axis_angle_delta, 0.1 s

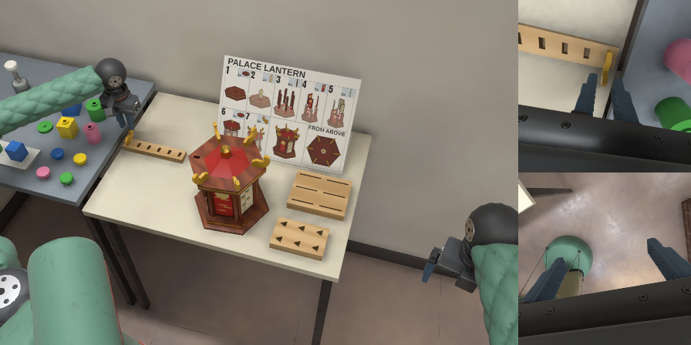R 510 -536 340, 0 0 -100, 0 -100 0, 110. L 717 510 89, 0 0 -100, -21 98 0, 22. Base. Camera -48 -439 1236, 54 33 -78, 50 -87 -2

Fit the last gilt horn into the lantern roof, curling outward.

right position: 0.0 0.0 0.0; rotation: 1.00 0.03 -0.07 0.1
left position: -0.1 0.1 -0.6
base: 0.0 0.0 0.0
